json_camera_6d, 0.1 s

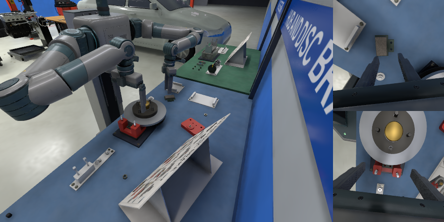R -166 -28 724, -2 78 62, 88 31 -36, 128. L 10 -143 1030, -5 82 57, 31 56 -77, 53. Base. Camera 607, 2 -79 -62
{"right": {"position": [-0.166, -0.028, 0.724], "rotation": [0.472, -0.544, 0.694, 0.881, 0.307, -0.359], "gripper": 0.128}, "left": {"position": [0.010, -0.143, 1.030], "rotation": [0.948, -0.138, 0.287, 0.314, 0.555, -0.770], "gripper": 0.053}, "base": [0.000, 0.000, 0.000]}

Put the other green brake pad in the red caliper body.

{"right": {"position": [-0.166, -0.029, 0.723], "rotation": [0.471, -0.540, 0.698, 0.882, 0.308, -0.357], "gripper": 0.128}, "left": {"position": [0.022, -0.144, 1.057], "rotation": [0.983, -0.093, 0.159, 0.182, 0.611, -0.770], "gripper": 0.053}, "base": [0.000, 0.000, 0.000]}
